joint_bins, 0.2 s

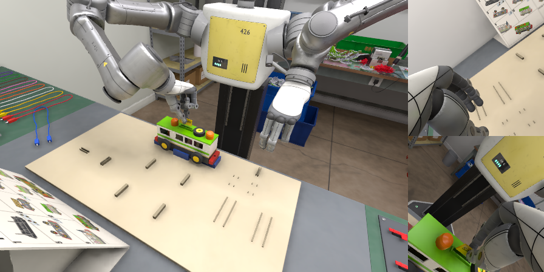R joints 94 41 -97 91 -36 80 51, 454 -7 150, -8 23 -97, -100 4 9, 0, tips 18 45 134, 20 58 135, 7 48 68, -12 47 60. L joints 134 81 -134 135 -113 48 -95, 473 257 185, 0 0 -100, -100 0 0, 33, tips 14 -26 134, 26 -75 135, 7 -75 135, -11 -44 71. Torso joints 649. Base. Camera 943 293 505, -73 -34 -59, -47 88 6

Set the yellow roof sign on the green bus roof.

135 119 121 121 130 134 146 0 128 128 128 128 128 128 128 128 128 128 128 128 128 128 128 128 128 128 128 81 128 128 128 128 128 128 128 128 128 128 128 128 128 128 128 128
